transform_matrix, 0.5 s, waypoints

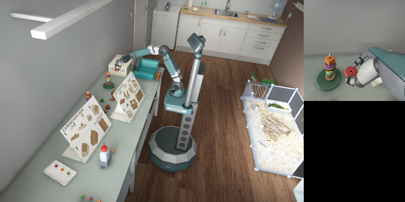R 709 -101 972, 25 31 -92, 77 -64 0, 20, tips 15 22 124, 15 70 125, 7 45 63. Base. Camera -22 1747 2074, 14 -79 -60, -97 -23 8
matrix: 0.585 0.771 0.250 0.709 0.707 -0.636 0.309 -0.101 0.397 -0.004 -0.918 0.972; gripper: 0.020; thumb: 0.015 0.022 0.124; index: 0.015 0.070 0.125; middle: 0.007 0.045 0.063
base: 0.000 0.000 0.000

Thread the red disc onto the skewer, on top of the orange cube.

matrix: 0.545 0.806 0.229 0.755 0.740 -0.591 0.321 -0.071 0.395 -0.006 -0.919 1.009; gripper: 0.005; thumb: 0.016 0.036 0.121; index: 0.017 0.058 0.122
